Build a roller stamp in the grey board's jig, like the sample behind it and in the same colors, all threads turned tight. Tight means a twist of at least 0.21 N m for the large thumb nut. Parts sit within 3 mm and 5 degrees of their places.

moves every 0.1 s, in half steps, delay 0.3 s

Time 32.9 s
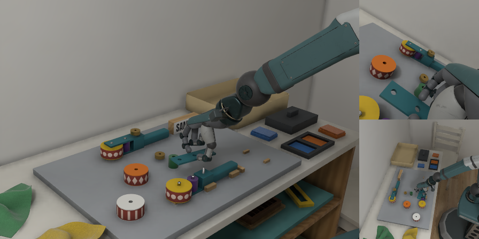C523 R518622479483598487439500579016t517525607i517567608m506545562e606524421

Rt500506497i501493497
hold
hold
R502500496500498500500
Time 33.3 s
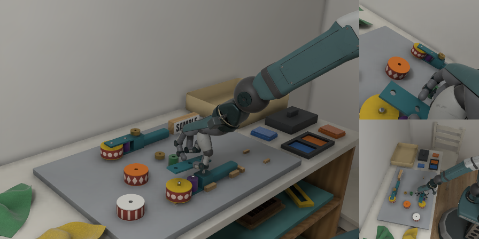C523 R516624474483598486436500577016t517525607i518567608m506545562e607524421

R507502493502496499500
R508502490
R508502490501496497500
R506500491501496497500
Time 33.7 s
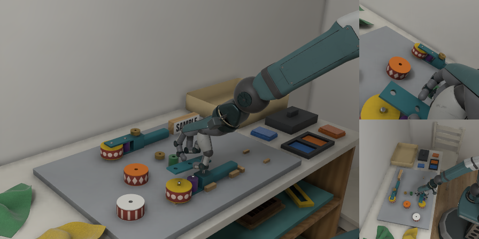C523 R516624473483598486435500576016t517525607i518567608m506545562e607524421

R507502493
R504506495
R502510499
R500514500
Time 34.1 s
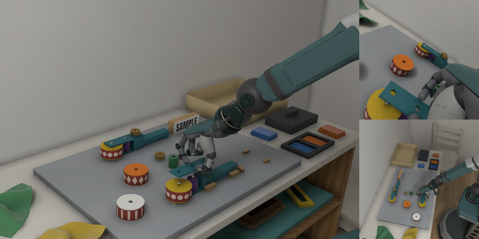C523 R518624471485598487433500574016t517525607i518567608m506545562e608524420

R500512500
R500512500
R500512500
R500512500
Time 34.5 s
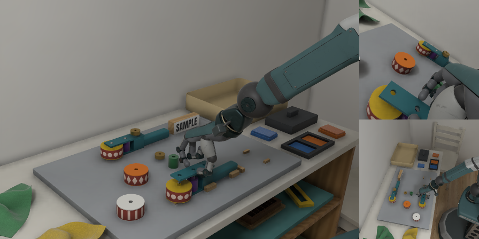C523 R518626471485598487433500574016t517525607i518567608m506545562e607524420

R500512500
R500512500
R500514500t500507497i501491496
R500510500t500505498i501492497
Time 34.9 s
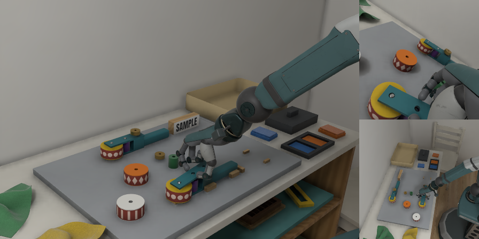C523 R518629471485598487433500574016t517525607i518567608m506545562e606524421

hold
hold
hold
Ri500493499
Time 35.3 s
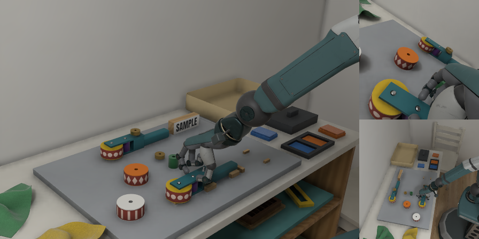C523 R518631471485598487433500574016t517525607i518567608m506545562e605524422

Rt501500506i499501508m500499502
Rt500488515i497518517m500499505
Rt498472516i497530515m500500507
Rt497469509i499533505m500500506
